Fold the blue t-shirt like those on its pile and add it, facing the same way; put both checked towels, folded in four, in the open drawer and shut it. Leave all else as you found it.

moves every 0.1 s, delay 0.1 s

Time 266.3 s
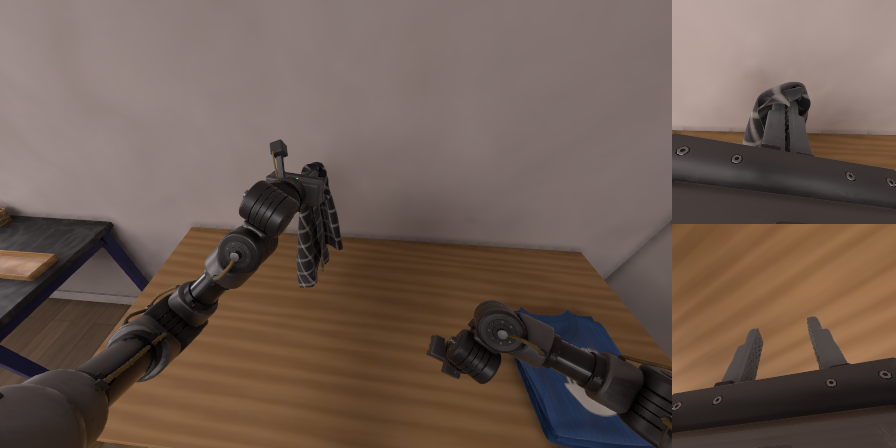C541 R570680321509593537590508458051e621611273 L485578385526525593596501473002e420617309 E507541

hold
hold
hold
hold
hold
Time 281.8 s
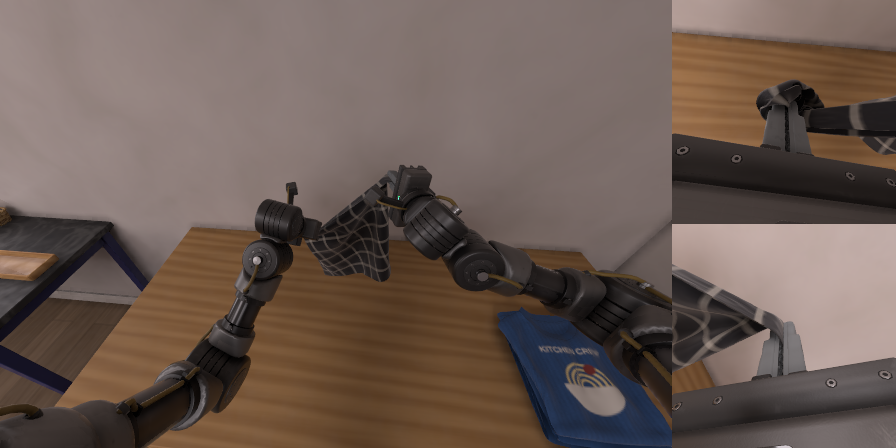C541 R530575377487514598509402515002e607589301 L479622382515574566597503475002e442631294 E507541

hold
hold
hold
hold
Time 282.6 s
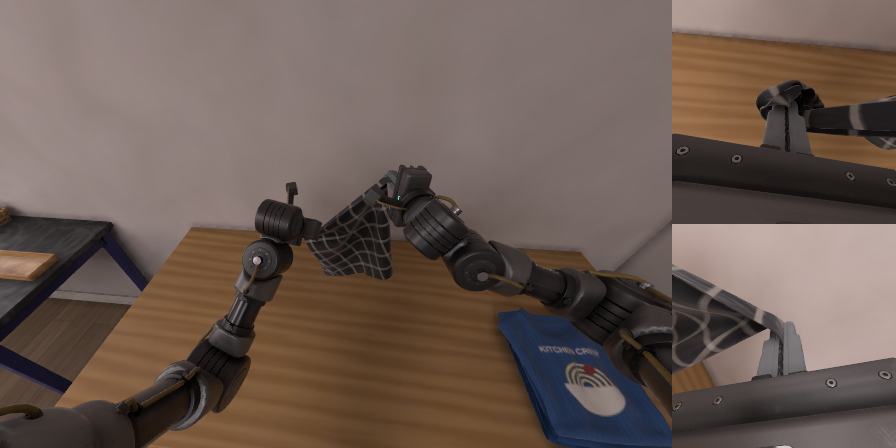C541 R530575377487514598509402515002e607589301 L479622382515574566597503475002e442631294 E507541

hold
hold
hold
hold
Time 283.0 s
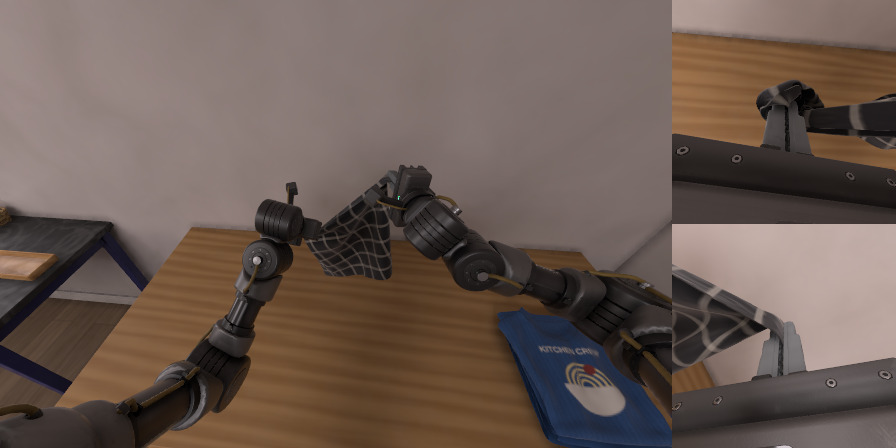C541 R530575377487514598509402515002e607589301 L479622382515574566597503475002e442631294 E507541

hold
hold
hold
hold
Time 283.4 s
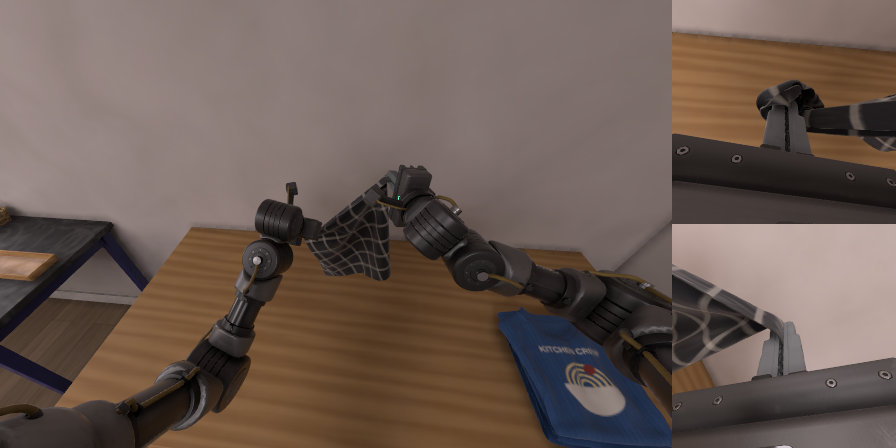C541 R530575377487514598509402515002e607589301 L479622382515574566597503475002e442631294 E507541

hold
hold
hold
hold
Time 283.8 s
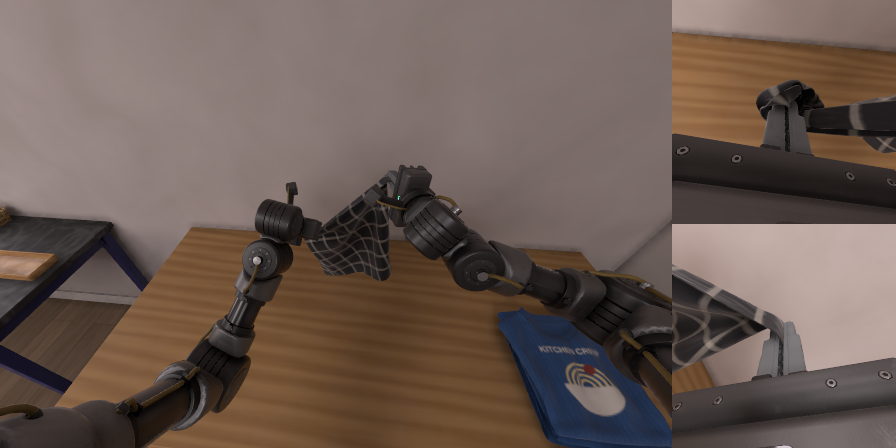C541 R530575377487514598509402515002e607589301 L479622382515574566597503475002e442631294 E507541

hold
hold
hold
hold
hold
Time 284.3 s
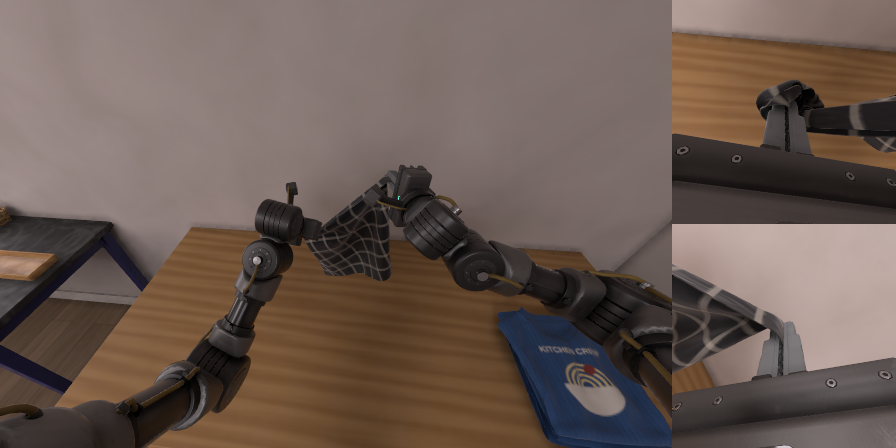C541 R530575377487514598509402515002e607589301 L479622382515574566597503475002e442631294 E507541

hold
hold
hold
L501501500500499502510
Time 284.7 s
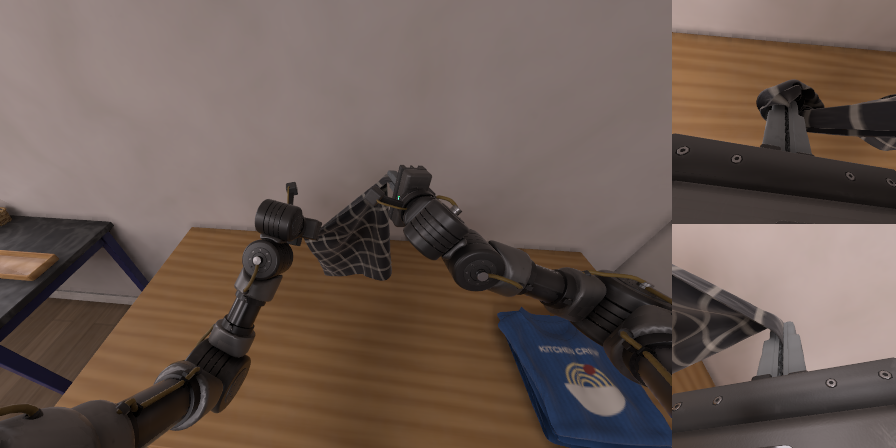C541 R530575377487514598509402515002e607589301 L479622382515574566597503475002e442631294 E507541

L506498500500499502511
L509496500
L510495500
L507495499
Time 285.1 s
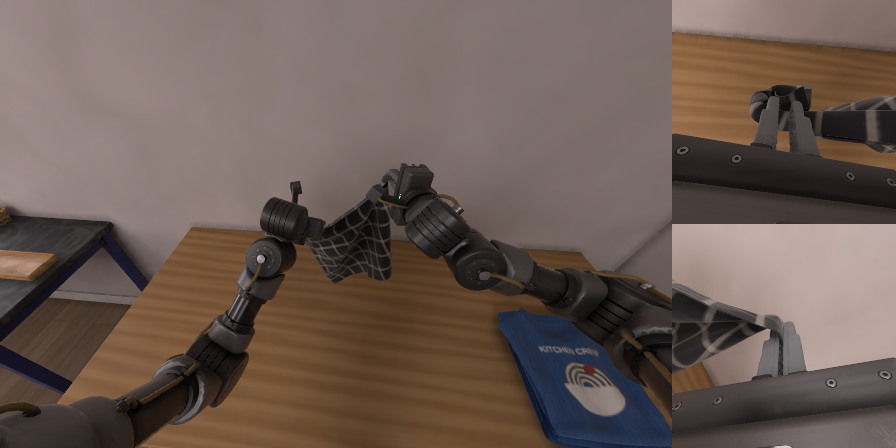C541 R530574377487514598510402515002e607590301 L483620382513574566597505475013e441629297 E507541

hold
hold
hold
R500500500
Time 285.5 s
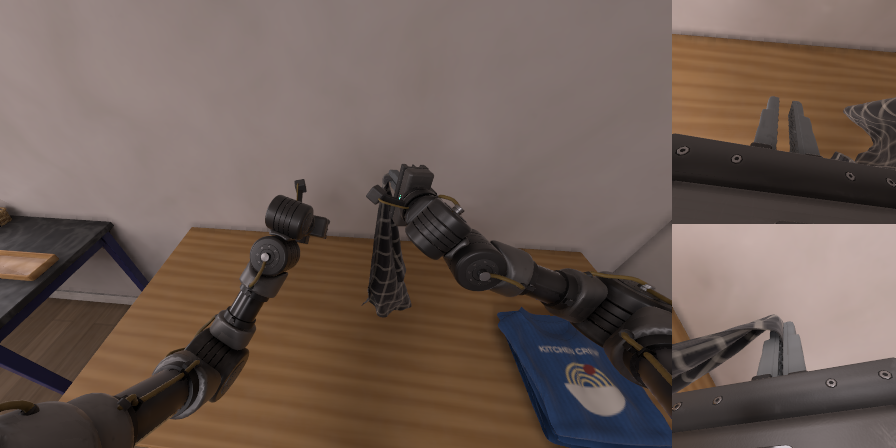C541 R530574377487514598510402515002e607590301 L483620382513574566597505475013e441629298 E507541

hold
hold
hold
hold
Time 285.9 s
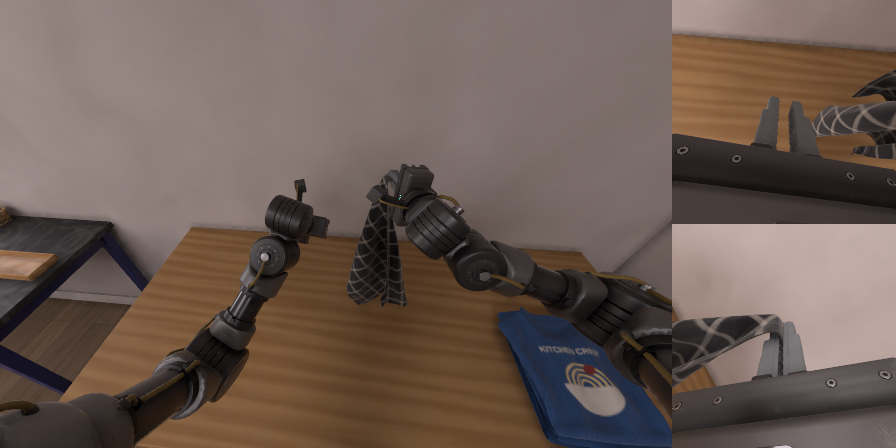C541 R530574377487514598510402515002e607590301 L483620382513574566597505475013e440629298 E507541

hold
hold
hold
hold
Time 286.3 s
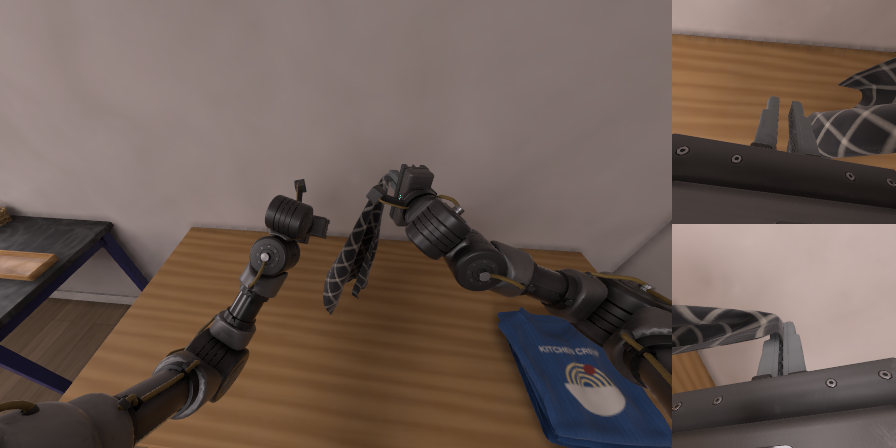C541 R531574377487514598510402515002e607590301 L483620382513574566597505475013e441629298 E507541

hold
hold
hold
hold
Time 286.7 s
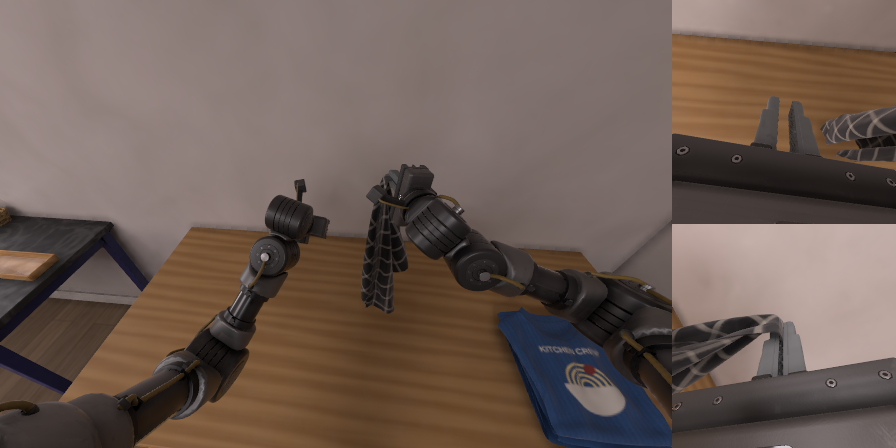C541 R530574377487514598510402515002e607590301 L483620382513574566597505475013e441629298 E507541

hold
hold
hold
hold
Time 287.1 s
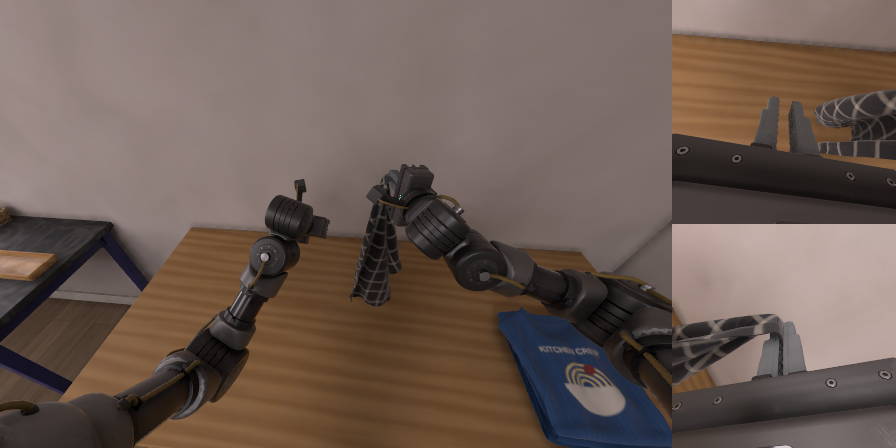C541 R530574377487514598510402515002e607590301 L483620382513574566597505475013e441629298 E507541

hold
hold
hold
hold
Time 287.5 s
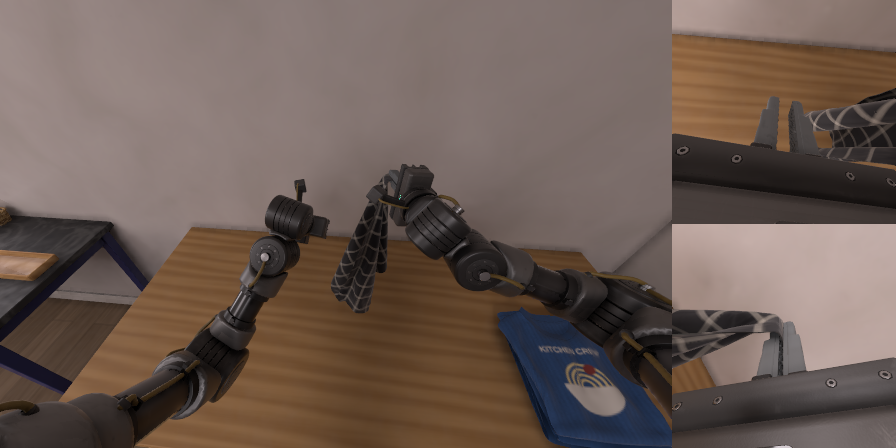C541 R530574377487514598510402515002e607590301 L483620382513574566597505475013e441629298 E507541

hold
hold
hold
hold
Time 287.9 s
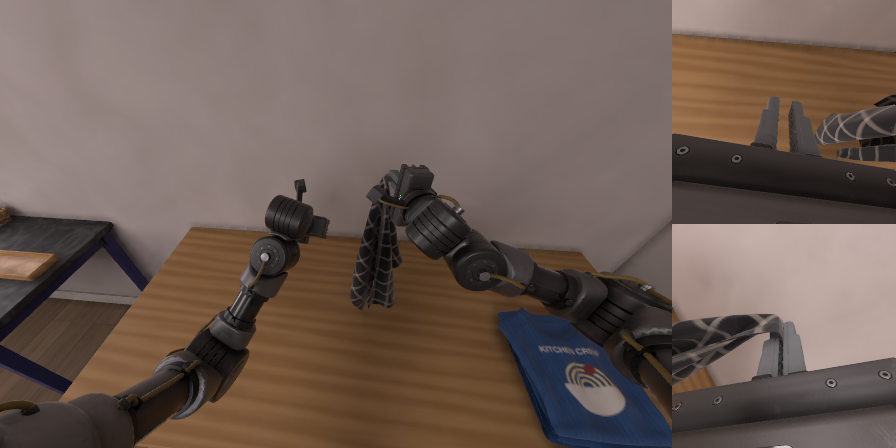C541 R530574377487514598510402515002e607590301 L483620382513574566597505475013e441629298 E507541

hold
hold
hold
hold
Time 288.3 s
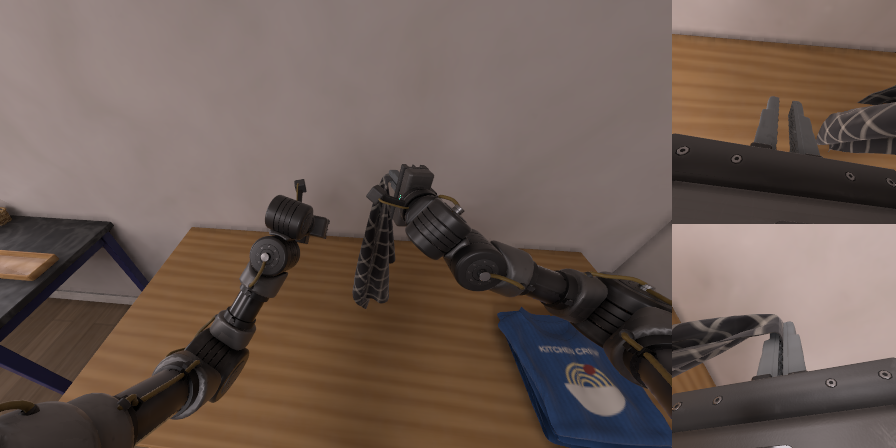C541 R530574377487514598510402515002e607590301 L483620382513574566597505475013e441629298 E507541

hold
hold
hold
hold
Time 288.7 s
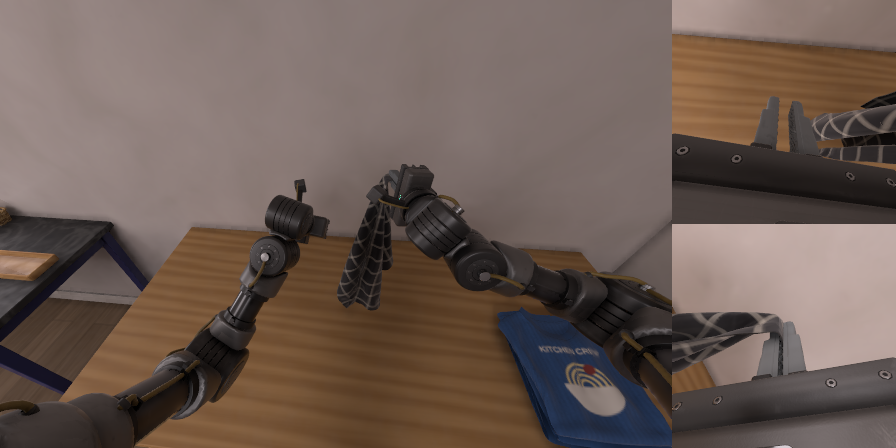C541 R530574377487514598510402515002e607590301 L483620382513574566597505475013e441629298 E507541

hold
hold
hold
hold
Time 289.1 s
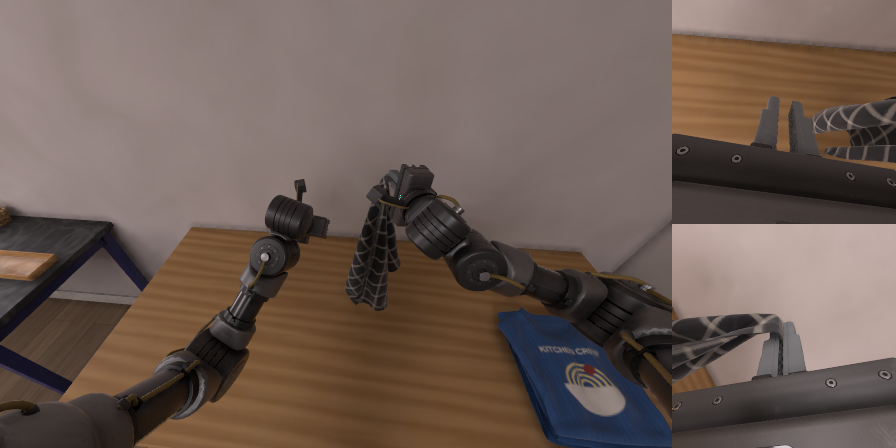C541 R530574377487514598510402515002e607590301 L483620382513574566597505475013e441629298 E507541

hold
hold
hold
hold
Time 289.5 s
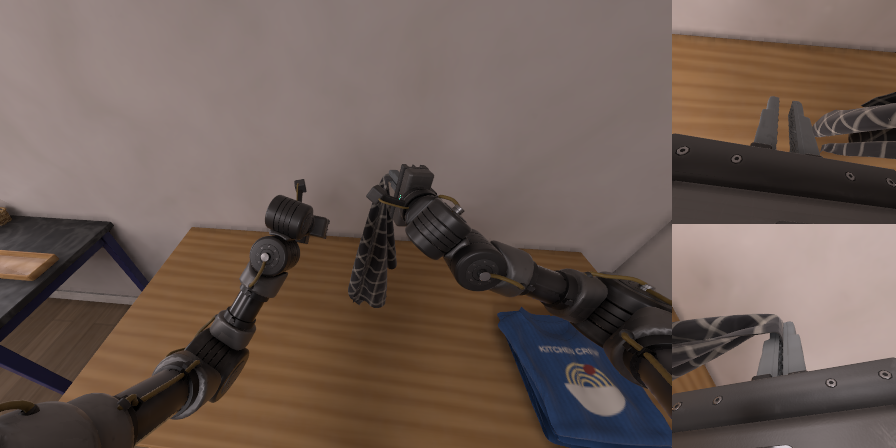C541 R530574377487514598510402515002e607590301 L483620382513574566597505475013e441629298 E507541

hold
hold
hold
hold
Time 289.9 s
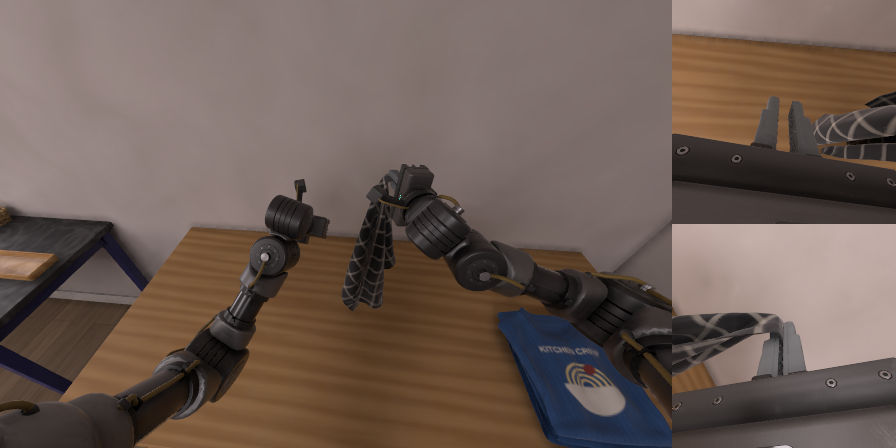C541 R530574377487514598510402515002e607590301 L483620382513574566597505475013e441629298 E507541

hold
hold
hold
hold
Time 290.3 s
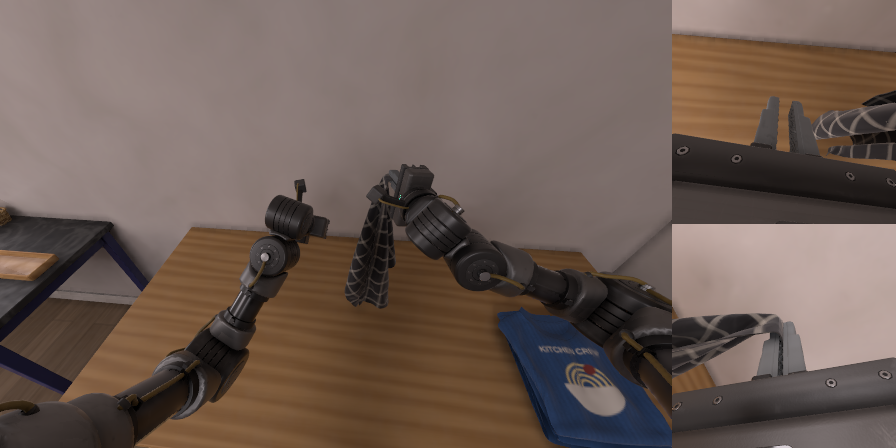C541 R530574377487514598510402515002e607590301 L483620382513574566597505475013e441629298 E507541

hold
hold
hold
hold
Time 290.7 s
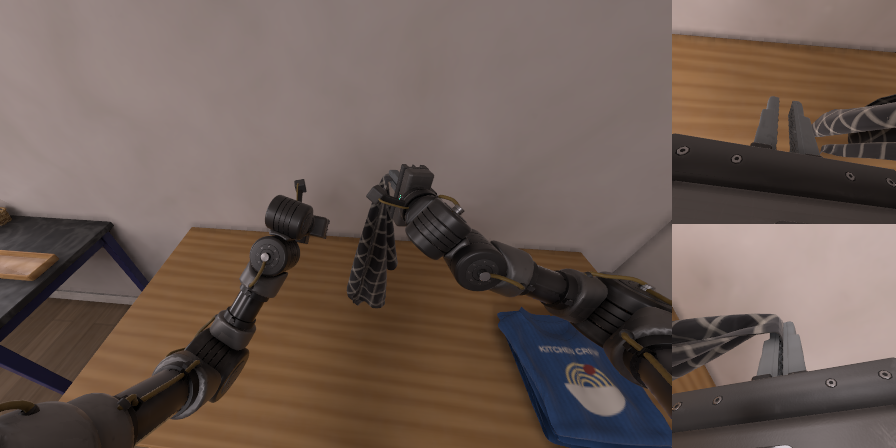C541 R530574377487514598510402515002e607590301 L483620382513574566597505475013e441629298 E507541

hold
hold
hold
hold
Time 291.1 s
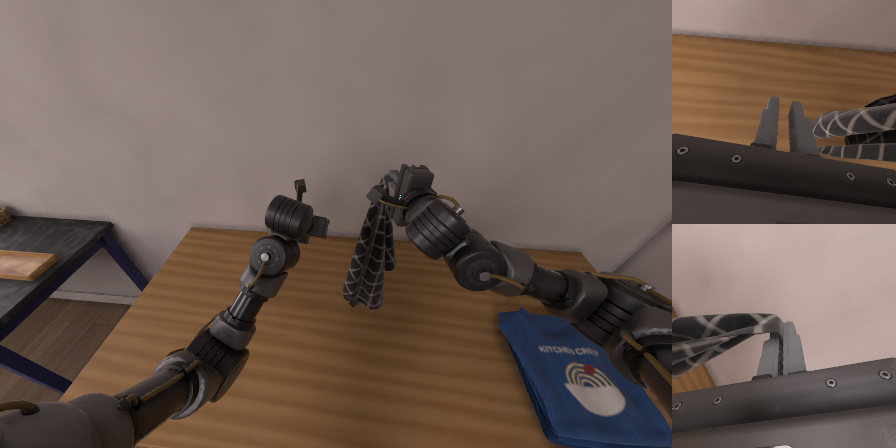C541 R530574377487514598510402515002e607590301 L483620382513574566597505475013e441629298 E507541

hold
hold
hold
hold
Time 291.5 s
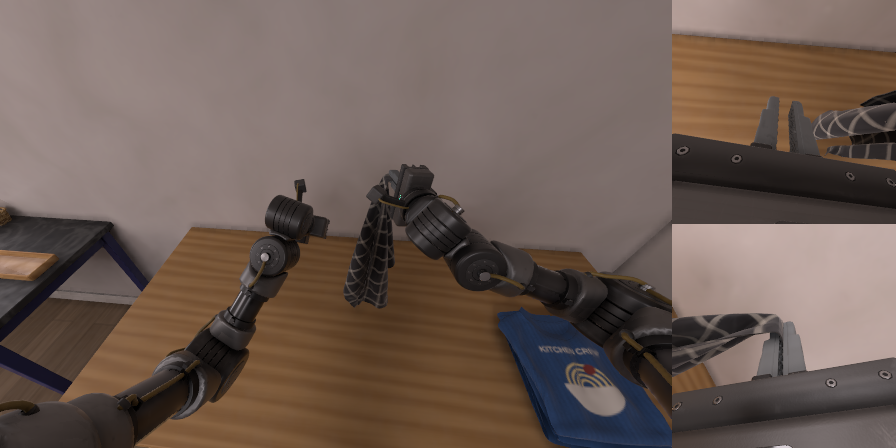C541 R530574377487514598510402515002e607590301 L483620382513574566597505475013e441629298 E507541

hold
hold
hold
hold
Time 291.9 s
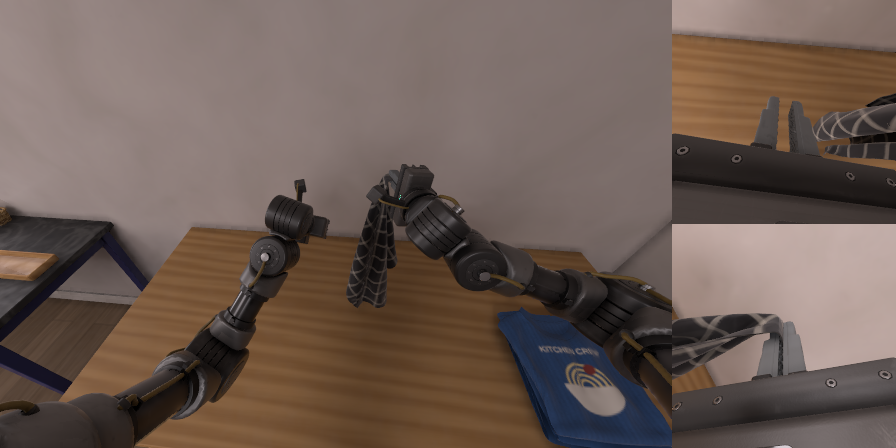C541 R530574377487514598510402515002e607590301 L483620382513574566597505475013e441629298 E507541

hold
hold
hold
hold
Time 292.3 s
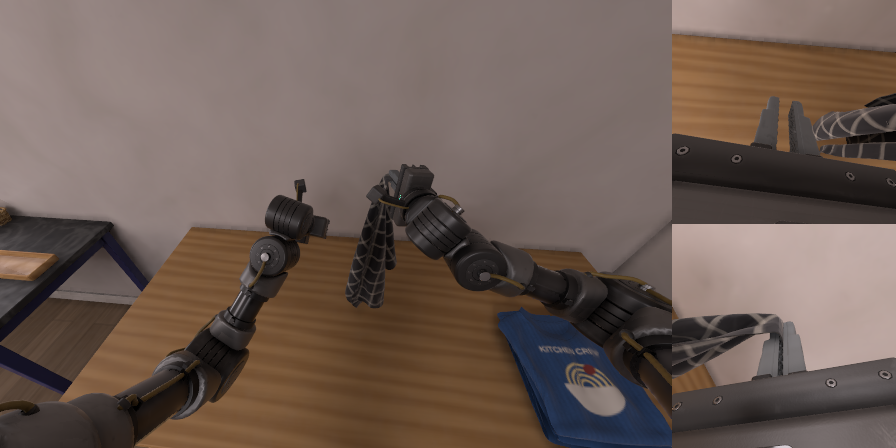C541 R530574377487514598510402515002e607590301 L483620382513574566597505475013e441629298 E507541

hold
hold
hold
hold
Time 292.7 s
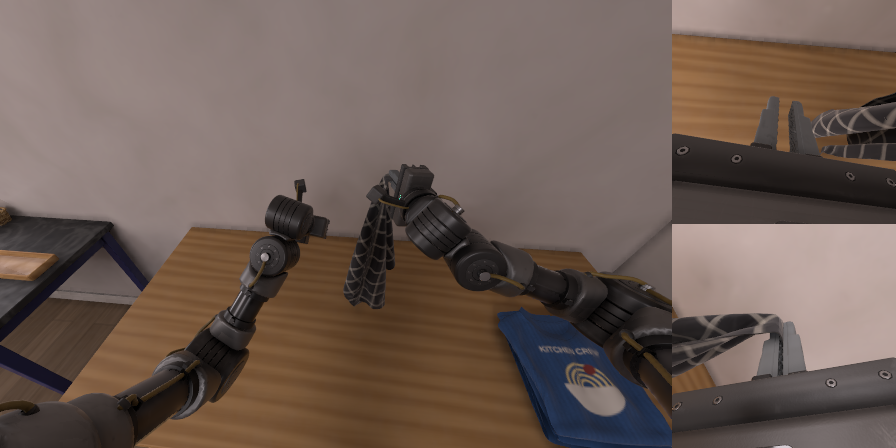C541 R530574377487514598510402515002e607590301 L483620382513574566597505475013e441629298 E507541

hold
hold
hold
hold
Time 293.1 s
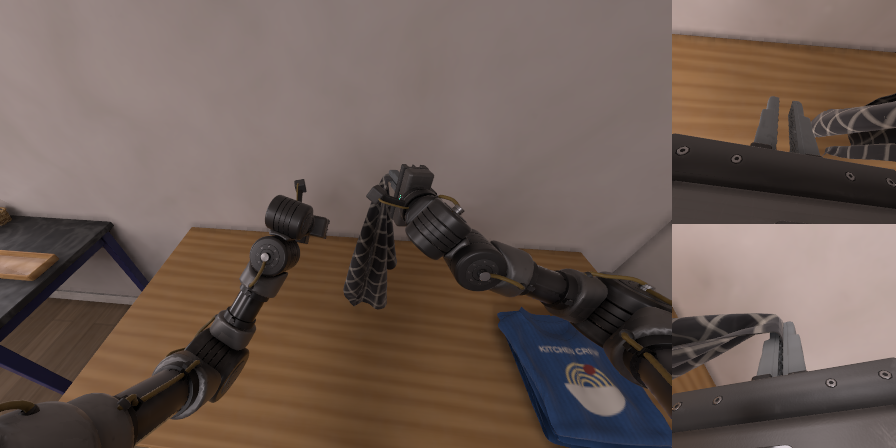C541 R530574377487514598510402515002e607590301 L483620382513574566597505475013e441629298 E507541

hold
hold
hold
hold
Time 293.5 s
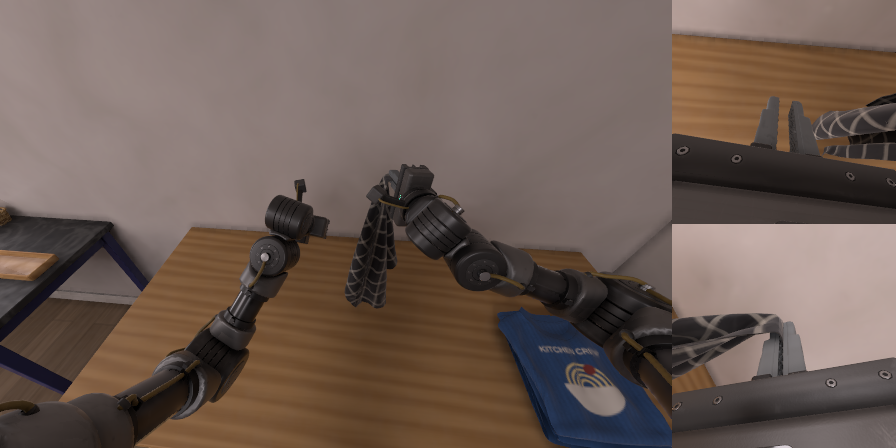C541 R530574377487514598510402515002e607590301 L483620382513574566597505475013e441629298 E507541

hold
hold
hold
hold
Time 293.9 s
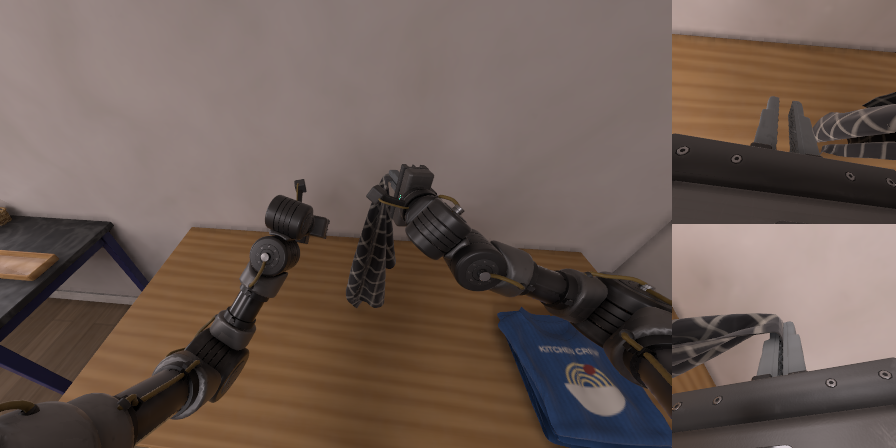C541 R530574377487514598510402515002e607590301 L483620382513574566597505475013e441629298 E507541

hold
hold
hold
L499512492501501499507
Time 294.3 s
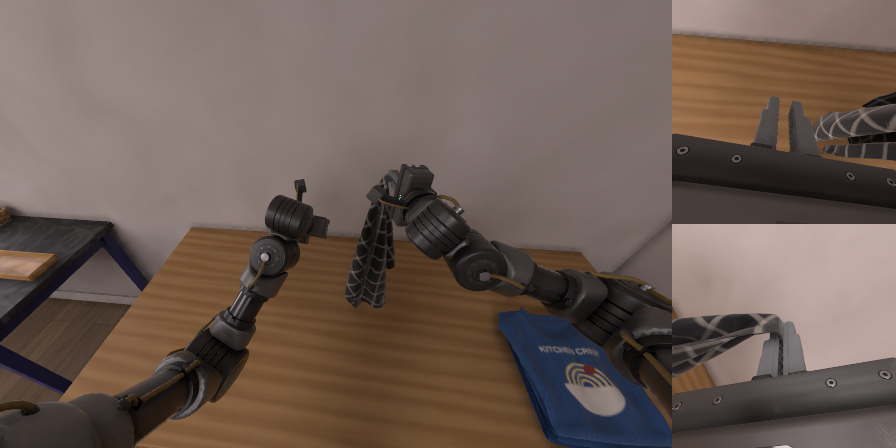C541 R530574377487514598510402515002e607590301 L483620382513574566597505475013e441629298 E507541

L497524483502502499514
L496528479503502499500
L497527480504502499509
L498528480504502499500
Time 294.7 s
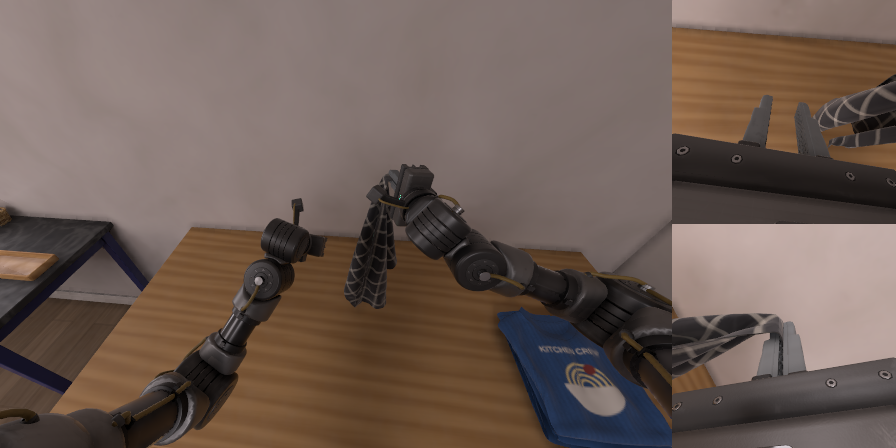C541 R530574377487514598510402515002e607590301 L482631374516571569596505473033e434636287 E507541

L498530480503502499507
L499530480503502499500
L500529480503503498500
L501528480505504497500
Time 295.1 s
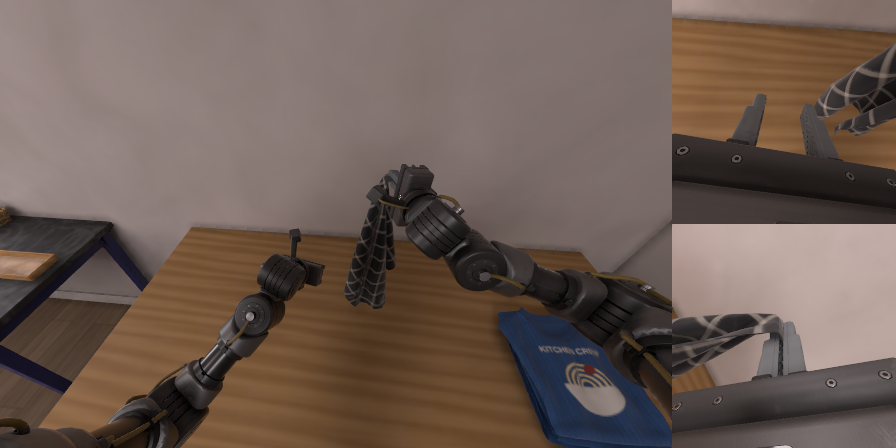C541 R530574377487514598510402515002e607590300 L482646364521567572595504469040e422640275 E507541

L504529479507505497500e476505472
L508529479507506497500e481505472
L512529479507506496500
L516529479507506496500
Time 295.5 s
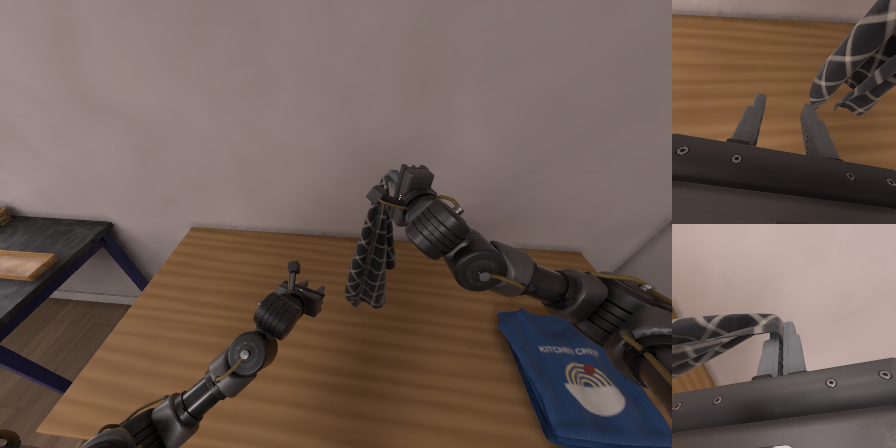C541 R531574377487514598510402515002e608590301 L485657356529558576593503462040e414643264 E507541

L519530479508506496500
L522529478508506496500
L524529477507506496500
L527530477507506496500
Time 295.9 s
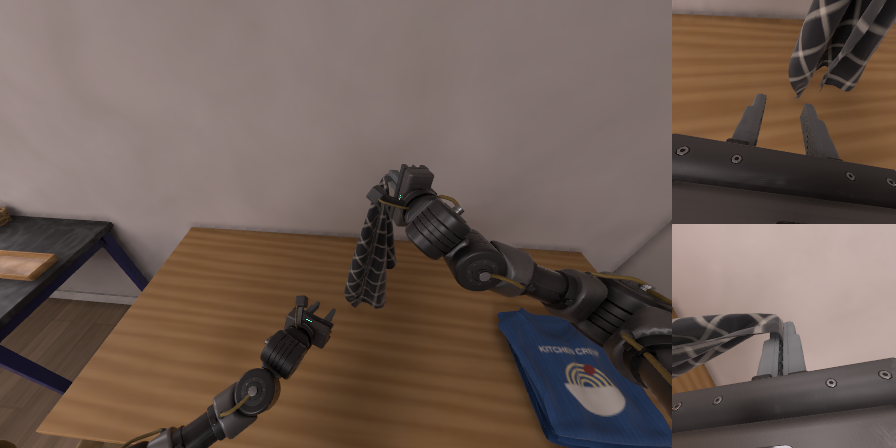C541 R531574377487514598510402515002e607590301 L494670347539548579589502454040e415645253 E507541

L526528479507505496500
L516517487504503498500
L505505496
hold
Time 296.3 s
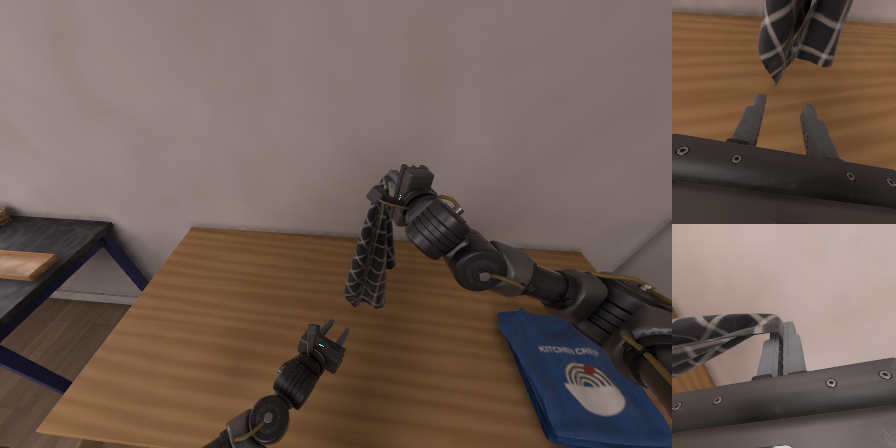C541 R530574377487514598510402515002e607590301 L501678341544541580587502450040e418646249 E507541

L499500500500500500500
hold
hold
hold
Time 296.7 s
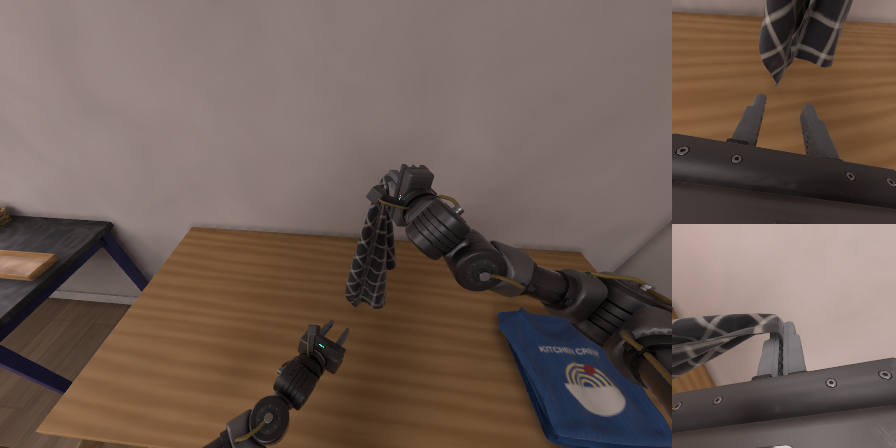C541 R531574377487514598510402515002e607590301 L501678341545541580587502450040e418646249 E507541

hold
hold
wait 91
L503497510501505499500
L505494520501511498497
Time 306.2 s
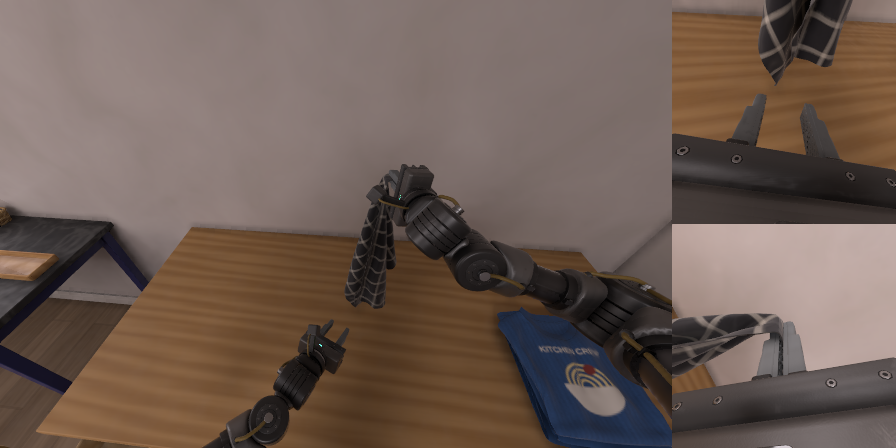C541 R530574377487514598510402515002e607590301 L502678343547540579585502448040e417646251 E507541

L506493524501513498500
L506494523501513498496
L506494520501512497500
L507495517501512497500
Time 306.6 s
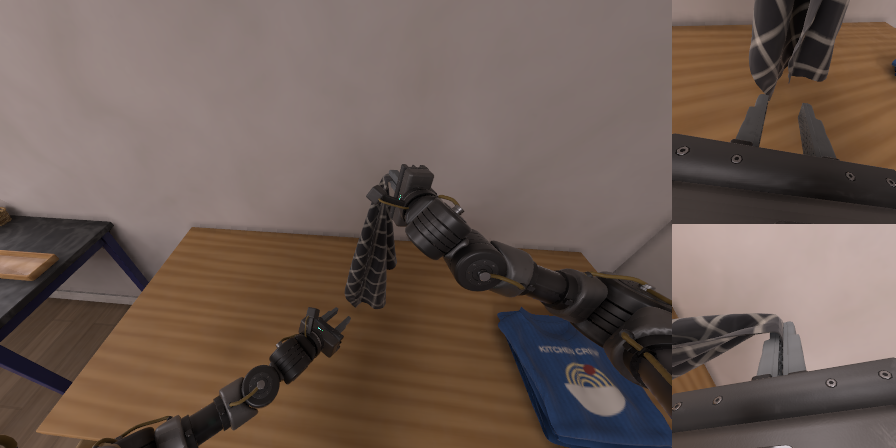C541 R531574377487514598510402515002e608590300 L505675352562537569574500433035e412642265 E507541

L507497514501513498500
L507498513501512498500
L506499512500507499500
L506500511
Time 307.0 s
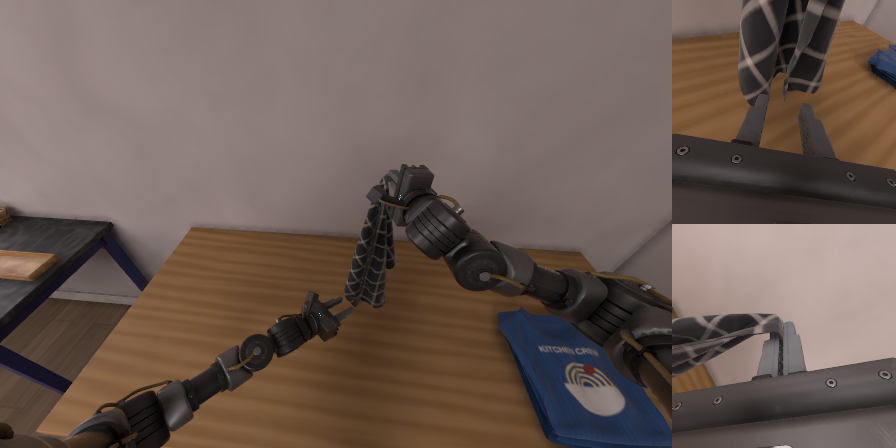C541 R530574377487514598510402515002e607590301 L507674358573534560563500423035e411638276 E507541

L508500510
L510500509
L511502508
L512503508
